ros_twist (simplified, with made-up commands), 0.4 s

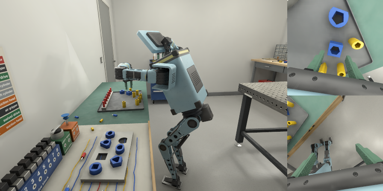R 307 -303 331, 0 0 -100, 0 -100 0, 110. L 527 9 82, -1 0 -100, -20 -98 0, 58. Base. Camera -381 1263 528, 48 -81 -33, -87 -49 -4

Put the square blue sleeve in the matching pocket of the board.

right_twist: {linear: {x: 0.000, y: 0.000, z: 0.000}, angular: {x: 0.00, y: 0.00, z: 0.00}}
right_gripper: {position: 0.110}
left_twist: {linear: {x: 0.002, y: 0.000, z: -0.045}, angular: {x: 0.00, y: 0.00, z: 0.00}}
left_gripper: {position: 0.058}
cmd_vel: {linear: {x: 0.000, y: 0.000}, angular: {z: 0.000}}
